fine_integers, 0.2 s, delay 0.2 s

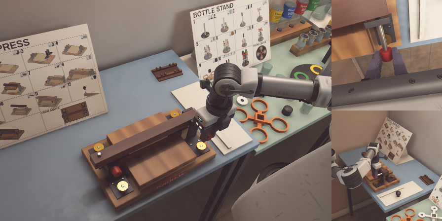R 540 -80 919, 0 0 -100, 6 -100 0, 23. Base. Camera 145 398 1666, 53 -41 -74, -50 -86 12
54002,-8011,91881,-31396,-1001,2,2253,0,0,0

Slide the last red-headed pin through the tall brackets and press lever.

54306,-8023,91969,-31399,-998,-20,44,-2,1,0
